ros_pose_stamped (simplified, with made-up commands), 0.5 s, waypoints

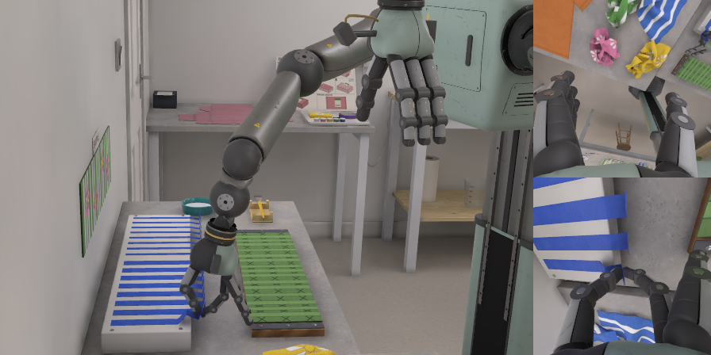R 662 -16 71, 21 -7 -97, -93 30 -22, 0, tips 0 -7 143, 23 94 137, 0 6 146, -23 95 136. L 547 425 527, 0 0 -100, 0 -100 0, 126, tips 0 76 145, 23 -74 147, 0 -74 147, -23 -74 147. Base. Camera 1093 1246 720, -39 -88 -27, -92 40 3
right_pose: {position: {x: 0.6620, y: -0.0156, z: 0.0712}, orientation: {x: -0.584, y: 0.804, z: -0.090, w: 0.068}}
right_gripper: {position: 0.0000}
right_thumb: {thumb_x: 0.0000, thumb_y: -0.0066, thumb_z: 0.1431}
right_index: {index_x: 0.0230, index_y: 0.0939, index_z: 0.1366}
right_middle: {middle_x: 0.0000, middle_y: 0.0063, middle_z: 0.1461}
right_ring: {ring_x: -0.0230, ring_y: 0.0949, ring_z: 0.1357}
left_pose: {position: {x: 0.5472, y: 0.4252, z: 0.5270}, orientation: {x: 1.000, y: -0.001, z: -0.001, w: 0.001}}
left_gripper: {position: 0.1261}
left_thumb: {thumb_x: 0.0000, thumb_y: 0.0757, thumb_z: 0.1449}
left_index: {index_x: 0.0230, index_y: -0.0741, index_z: 0.1465}
left_middle: {middle_x: 0.0000, middle_y: -0.0741, middle_z: 0.1465}
left_ring: {ring_x: -0.0230, ring_y: -0.0741, ring_z: 0.1465}
base: {forward: 0.0000, left: 0.0000, turn_left: 0.000}

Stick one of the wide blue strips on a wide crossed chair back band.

right_pose: {position: {x: 0.7206, y: -0.0348, z: 0.1447}, orientation: {x: -0.584, y: 0.804, z: -0.090, w: 0.067}}
right_thumb: {thumb_x: 0.0000, thumb_y: 0.0021, thumb_z: 0.1386}
right_index: {index_x: 0.0230, index_y: 0.0865, index_z: 0.1413}
right_middle: {middle_x: 0.0000, middle_y: -0.0119, middle_z: 0.1370}
right_ring: {ring_x: -0.0230, ring_y: 0.0884, ring_z: 0.1398}
left_pose: {position: {x: 0.5477, y: 0.4248, z: 0.5272}, orientation: {x: 1.000, y: -0.001, z: 0.000, w: 0.000}}
